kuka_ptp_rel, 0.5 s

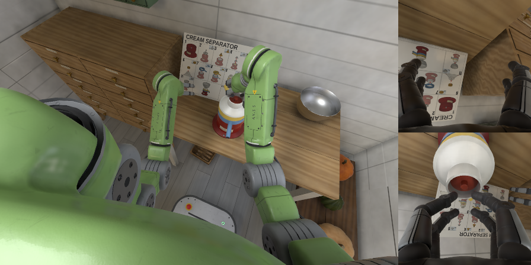R joints -29 17 38 81 126 136 42, 584 68 241, 45 20 -87, -40 92 0, 23, tips 18 -19 146, 18 20 146, -18 19 146, -18 -19 146. L joints 15 -8 34 97 26 -100 -52, 575 357 132, 59 26 -77, -40 92 0, 126, tips 19 83 141, 18 -83 141, -18 -83 141, -18 83 141. Torso joints 667. Base. Camera 93 27 735, 44 19 -88, 40 -92 0

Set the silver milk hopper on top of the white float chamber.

R: PTP_REL {A1 5.67, A2 -0.74, A3 3.86, A4 -2.92, A5 -1.31, A6 3.02, A7 -13.43}
R: GRIP(23.0)
